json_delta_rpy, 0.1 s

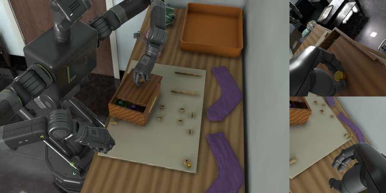R 431 -257 162, 1 0 -100, 70 71 0, 22, tips 15 29 125, 24 65 125, 6 65 125, -10 40 66, -21 39 59. L 344 153 110, 1 -3 -100, 5 100 -3, 15, tips 15 -32 124, 24 -62 125, 7 -62 125, -10 -43 56, -22 -42 51. Camera 866 -647 1074, -35 56 -75, 85 53 0

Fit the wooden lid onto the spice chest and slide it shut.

{"right": {"position": {"x": 0.1, "y": -0.3, "z": -0.1}, "grip": 0.23}, "left": {"position": {"x": 2.0, "y": -10.9, "z": 0.0}, "grip": 0.01}}
